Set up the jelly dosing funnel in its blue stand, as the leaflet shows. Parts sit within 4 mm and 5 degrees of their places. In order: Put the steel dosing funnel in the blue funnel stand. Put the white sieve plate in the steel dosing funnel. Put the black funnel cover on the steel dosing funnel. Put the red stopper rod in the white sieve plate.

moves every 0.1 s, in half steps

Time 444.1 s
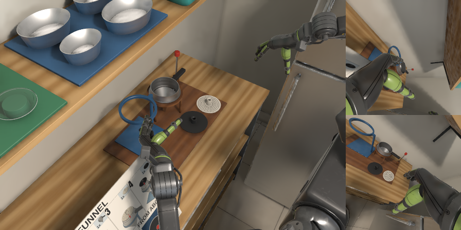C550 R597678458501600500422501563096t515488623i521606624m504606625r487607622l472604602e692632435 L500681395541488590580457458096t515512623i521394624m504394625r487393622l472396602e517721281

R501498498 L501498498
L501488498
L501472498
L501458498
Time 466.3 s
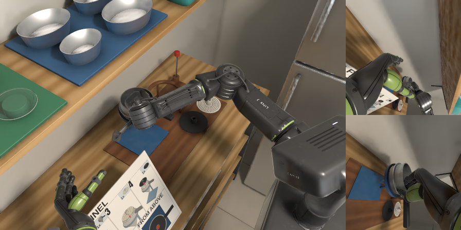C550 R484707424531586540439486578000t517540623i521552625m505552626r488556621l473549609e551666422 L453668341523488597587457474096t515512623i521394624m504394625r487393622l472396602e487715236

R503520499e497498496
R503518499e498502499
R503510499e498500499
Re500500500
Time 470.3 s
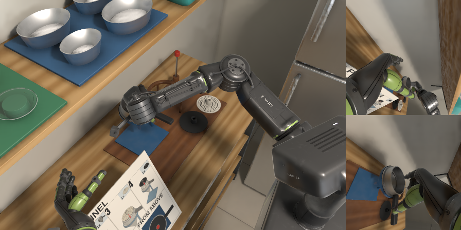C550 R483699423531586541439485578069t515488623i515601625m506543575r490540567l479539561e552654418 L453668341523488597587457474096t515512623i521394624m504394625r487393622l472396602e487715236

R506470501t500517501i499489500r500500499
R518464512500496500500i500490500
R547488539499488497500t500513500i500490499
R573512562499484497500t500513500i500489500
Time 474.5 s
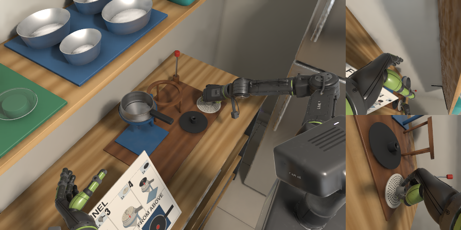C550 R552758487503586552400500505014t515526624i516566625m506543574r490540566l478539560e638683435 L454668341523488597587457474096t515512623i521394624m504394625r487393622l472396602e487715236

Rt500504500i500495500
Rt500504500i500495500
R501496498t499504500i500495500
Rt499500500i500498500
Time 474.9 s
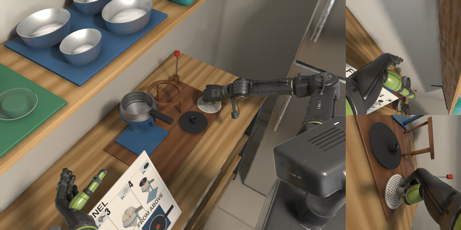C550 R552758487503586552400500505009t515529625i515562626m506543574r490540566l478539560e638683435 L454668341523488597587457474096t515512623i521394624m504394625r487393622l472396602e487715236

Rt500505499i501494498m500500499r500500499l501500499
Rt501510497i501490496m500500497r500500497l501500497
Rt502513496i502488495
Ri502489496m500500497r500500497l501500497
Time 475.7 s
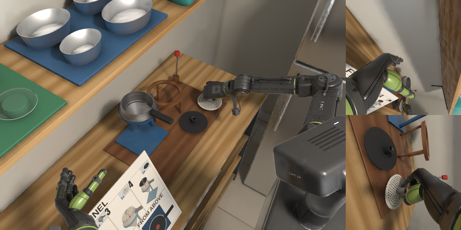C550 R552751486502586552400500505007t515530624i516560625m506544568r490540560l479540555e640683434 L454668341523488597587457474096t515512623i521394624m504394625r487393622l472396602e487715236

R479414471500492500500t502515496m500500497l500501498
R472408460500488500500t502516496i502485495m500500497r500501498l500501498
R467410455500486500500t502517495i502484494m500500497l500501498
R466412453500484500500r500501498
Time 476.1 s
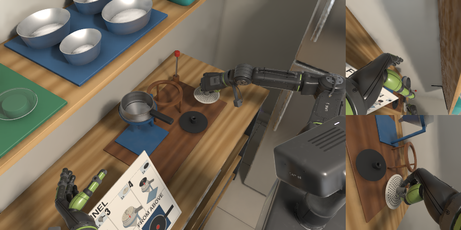C550 R545731478497586552400500495007t515531624i516560625m506544564r491540558l478541552e642683433 L454668341523488597587457474096t515512623i521394624m504394625r487393622l472396602e487715236

R465410452500484500500m500501498r499501499l500501499
R465410452498486499500
R464410453498486499500r499502499
R462412452500484500500
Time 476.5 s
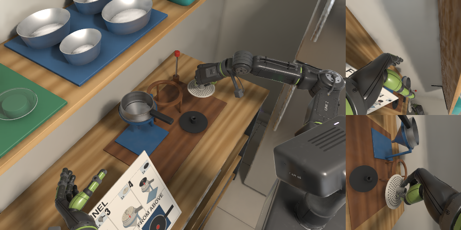C550 R537712468492586551401500484007t515530624i516560625m506545563r490542556l478542551e638681435 L454668341523488597587457474096t515512623i521394624m504394625r487393622l472396602e487715236

R460414451500484500500
R451420451500484500500
R441430450500482500500e445466518
R429442451500480500500e436458518
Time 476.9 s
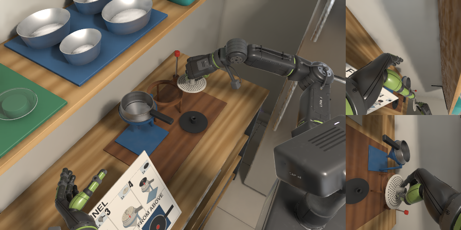C550 R525696457485586549405500470007t515530624i516560625m506545563r490543556l478542551e628675438 L454668341523488597587457474096t515512623i521394624m504394625r487393622l472396602e487715236

R420454450500478500500e428458516
R414474454500478500500e425464512
R410486456501478503500
R408496460501478503500
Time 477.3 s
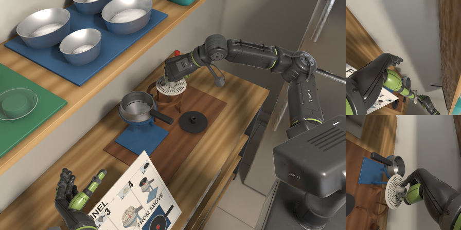C550 R505692447477586546411500455007t515530624i516560625m506545563r490543556l478542551e612667441 L454668341523488597587457474096t515512623i521394624m504394625r487393622l472396602e487715236

R407502462500478500500
R408506464500480500500
R412508464501480503500
R429512467501486503500
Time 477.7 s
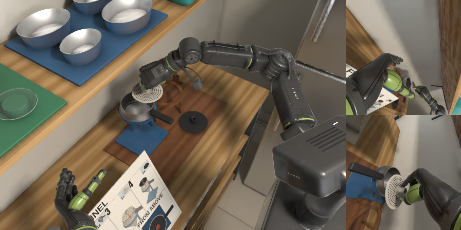C550 R485694439470586542419500442007t515531624i516560625m506545563r490543556l478542551e593664440 L453668341523488597587457475096t515512623i521394624m504394625r487393622l472396602e487715236

R447516472500492500500e448496491
R464518478e464496492
R475516482501498503500
R488510489
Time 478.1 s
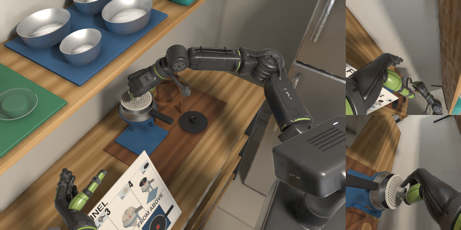C550 R477698435469586541420500440007t515530624i516560625m506545563r490543556l478542551e584664439 L454668341523488597587457474096t515512623i521394624m504394625r487393622l472396602e487715236

hold
hold
hold
R503498499
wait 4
R503498499
R504498500
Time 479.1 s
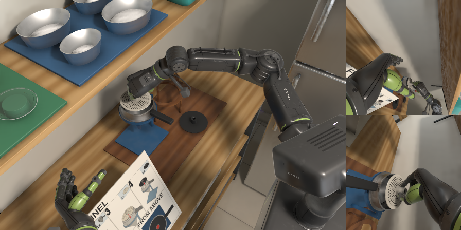C550 R477698435469586541420500440007t515530624i516560625m506545563r490543556l478542551e584664439 L454668341523488597587457474096t515512623i521394624m504394625r487393622l472396602e487715236

hold
hold
hold
R507504499501500503500
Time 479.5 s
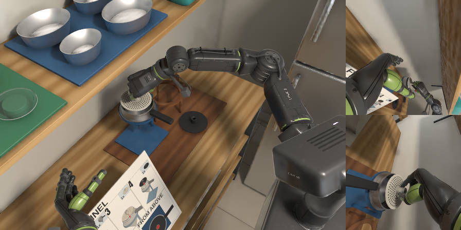C550 R477698435468586541420500440007t515530624i516560625m506545563r490543556l478542551e584664439 L454668341523488597587457474096t515512623i521394624m504394625r487393622l472396602e487715236

R511512497502500505500
R511514497503500504500
R505512498
R503512499
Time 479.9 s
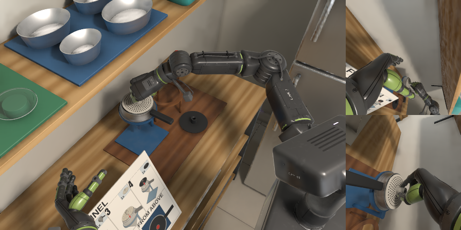C550 R478702435467584542420499440007t515531624i516560625m506545563r490543556l478542551e587666440 L454668341523488597587457474096t515512623i521394624m504394625r487393622l472396602e487715236

R501516498
R503524499
R503532499
R503532499
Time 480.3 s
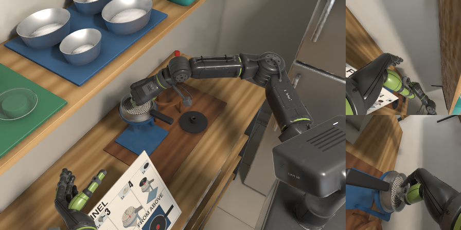C550 R478708435467584542420499440007t515531624i516560625m506545563r490543556l478542551e587668440 L454668341523488597587457474096t515512623i521394624m504394625r487393622l472396602e487715236

R503530499
R503524499
R501516498
R501508498
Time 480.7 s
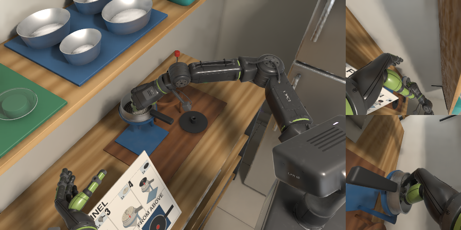C550 R478713435467584542420499440007t515531624i516560625m506545563r490543556l478542551e587671441 L454668341523488597587457474096t515512623i521394624m504394625r487393622l472396602e487715236

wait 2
Rt501508498i501492498
Rt500499500i500499500
Rt500498500i500502500
Rt500496500i500504500
R503498499t500495500i500507500m500500502r500499502l500499501
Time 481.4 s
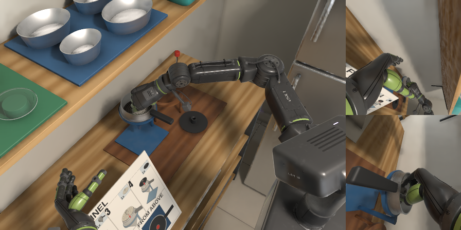C550 R478713435467584542420499440012t515527624i516563626m506545563r490543556l478542551e587671441 L454668341523488597587457474096t515512623i521394624m504394625r487393622l472396602e487715236

Rt500495500i499507500m500500504r501497503l501498505
Rt500499500i499504500m500499504r500498506l500499503
Ri500501500m500499507r500499504l501498503
Rm500500504l501498503
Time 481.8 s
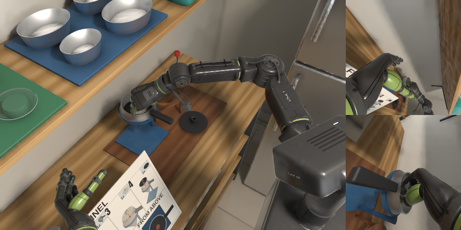C550 R478713435467584542420499440017t515525624i515569626m506543569r490540562l478539555e587671441 L454668341523488597587457474096t515512623i521394624m504394625r487393622l472396602e487715236

Rm500501504r500500502
Rm500500502r500500502l500500502
Rm500500502r500500502
Rm500500502r500500502l500500501
R504484497t500488500i500511500m500500502r500500502l500500502e501486498
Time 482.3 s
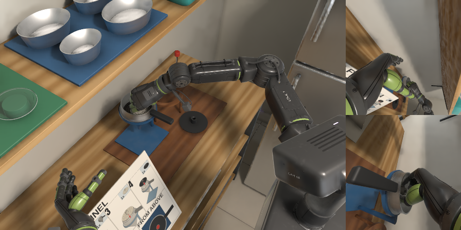C550 R478713435467584542420499440017t515525624i515569626m506544573r490540565l478539558e587671441 L454668341523488597587457474096t515512623i521394624m504394625r487393622l472396602e487715236

R505462496
R506438492
R511422492
R534428496500504500500t500499500
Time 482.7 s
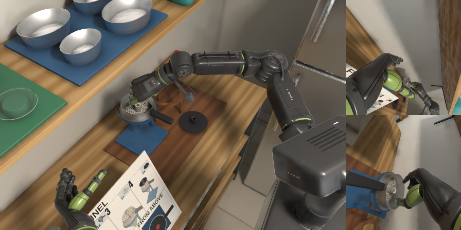C550 R480699434466584542420498440033t515513624i515580626m506544574r490540566l478539560e588666440 L454668341523488597587457474096t515512623i521394624m504394625r487393622l472396602e487715236

R569458503498512499500
R595486510499516497500
R604504513499518497500
R605518515498518499500
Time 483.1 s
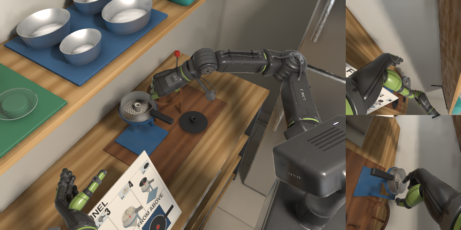C550 R501697436473585545413499450034t515513624i515580626m506544574r490540566l478539560e604667442 L454668341523488597587457474096t515512623i521394624m504394625r487393622l472396602e487715236

R601532520498518499500
R592546524499518497500
R581562527499518497500
R565576530501516498500
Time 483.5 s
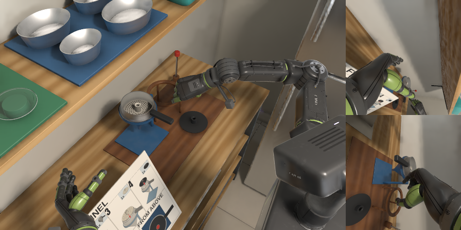C550 R520709442479585548407499462034t515513624i515580626m506544574r490540566l478539560e624675440 L454668341523488597587457474096t515512623i521394624m504394625r487393622l472396602e487715236

R552584535501514498500
R544588537499514497500
R537590536498514499500
R536590535500514500500
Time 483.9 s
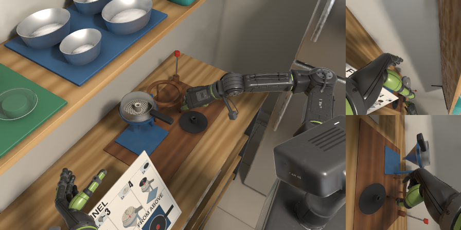C550 R529729451485586549404500472034t515513624i515580626m506544574r490540566l478539560e633680437 L454668341523488597587457474096t515512623i521394624m504394625r487393622l472396602e487715236

R536586535500512500500
R530572529500510500500
R521552520500508500500
R512528511
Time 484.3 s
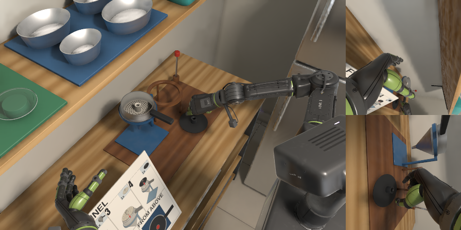C550 R535744457489586550402500479034t515513624i515580626m506544574r490540566l478539560e636682436 L454668341523488597587457474096t515512623i521394624m504394625r487393622l472396602e487715236

R505508503
hold
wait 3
R499498497
hold
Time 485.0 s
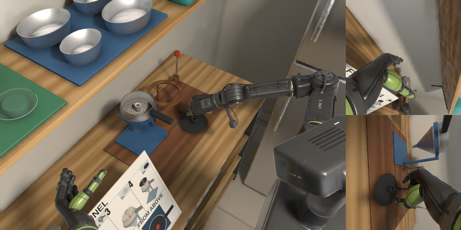C550 R535744457489586550402500479034t515513624i515580626m506544574r490540566l478539560e636682435 L454668341523488597587457474096t515512623i521394624m504394625r487393622l472396602e487715236

hold
hold
R498516499t500505500i500495500
R496534503
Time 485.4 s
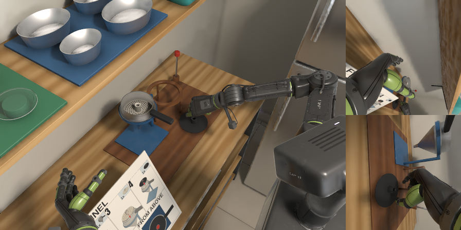C550 R535747457489586550402500479030t515515624i515577626m506544574r490540566l478539560e636682436 L454668341523488597587457474096t515512623i521394624m504394625r487393622l472396602e487715236

R498542504t500505500i500495500
R498540504t500504500i500494500
R499536502t500504500i500494500
R500530500t500504500i500493500
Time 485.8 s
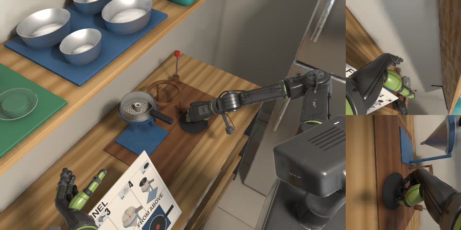C550 R534756458489586550402500479022t515521624i515570626m506544574r490540566l478539560e632683437 L454668341523488597587457474096t515512623i521394624m504394625r487393622l472396602e487715236

R503516499t500504500i500493499
Rt500504500i500493500
Rt500504500i500494500
Rt500504500i500501500
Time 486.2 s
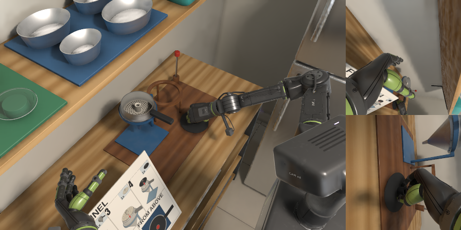C550 R534758458489586550402500479014t515525624i515564626m506544574r490540566l478539560e631683438 L454668341523488597587457474096t515512623i521394624m504394625r487393622l472396602e487715236

Rt500504500
Rt500502500i501494499
Rt500508498i501487497m500500498r500501498l501501498
Rt501514496i502481495m500500497r500500497
